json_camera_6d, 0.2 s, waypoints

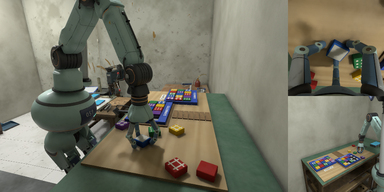R -9 168 617, 4 96 29, 65 -25 71, 61, tips 0 -38 147, 34 19 146, -33 19 147. Base. Camera 366, -5 -96 -29
{"arm": {"position": [-0.009, 0.168, 0.617], "rotation": [-0.755, -0.163, 0.635, 0.655, -0.247, 0.714], "gripper": 0.061, "thumb": [0.000, -0.038, 0.147], "index": [0.034, 0.019, 0.146], "middle": [-0.033, 0.019, 0.147]}, "base": [0.000, 0.000, 0.000]}

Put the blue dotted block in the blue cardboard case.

{"arm": {"position": [-0.009, 0.167, 0.617], "rotation": [-0.757, -0.157, 0.634, 0.652, -0.250, 0.716], "gripper": 0.053, "thumb": [0.000, -0.034, 0.147], "index": [0.030, 0.017, 0.146], "middle": [-0.029, 0.017, 0.147]}, "base": [0.000, 0.000, 0.000]}
